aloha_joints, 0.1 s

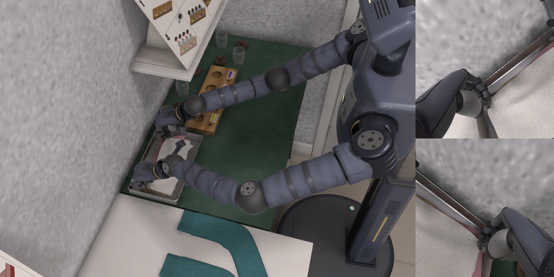R joints 50 -1 -42 48 2 -55 43, 736 -46 45, 14 -1 -99, 99 -5 14, 0, tips 15 33 123, 21 46 124, 4 44 124, -13 47 122, -28 49 109. L joints 68 22 -88 51 51 -32 37, 749 160 43, 14 -2 -99, -97 19 -14, 0, tips 17 -41 122, 21 -57 123, 4 -47 126, -12 -47 121, -27 -89 109. Torso joints 757. Base. Camera 320 950 1372, 15 -60 -79, -98 -18 -5
[1.188, 0.392, -1.543, 0.899, 0.889, -0.552, 0.654, 0.00, 0.017, -0.041, 0.122, 0.021, -0.057, 0.123, 0.004, -0.047, 0.126, -0.012, -0.047, 0.121, -0.027, -0.089, 0.109, 0.881, -0.020, -0.735, 0.842, 0.031, -0.953, 0.750, 0.00, 0.015, 0.033, 0.123, 0.021, 0.046, 0.124, 0.004, 0.044, 0.124, -0.013, 0.047, 0.122, -0.028, 0.049, 0.109, 0.757, 0.000, 0.000, 0.000]

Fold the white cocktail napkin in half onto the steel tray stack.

[1.191, 0.364, -1.540, 0.841, 0.931, -0.538, 0.605, 0.00, 0.016, -0.044, 0.121, 0.021, -0.057, 0.123, 0.004, -0.044, 0.124, -0.012, -0.048, 0.121, -0.027, -0.090, 0.109, 0.881, -0.020, -0.735, 0.842, 0.031, -0.953, 0.750, 0.00, 0.016, 0.041, 0.122, 0.020, 0.041, 0.122, 0.004, 0.044, 0.124, -0.013, 0.047, 0.122, -0.028, 0.050, 0.109, 0.757, 0.000, 0.000, 0.000]
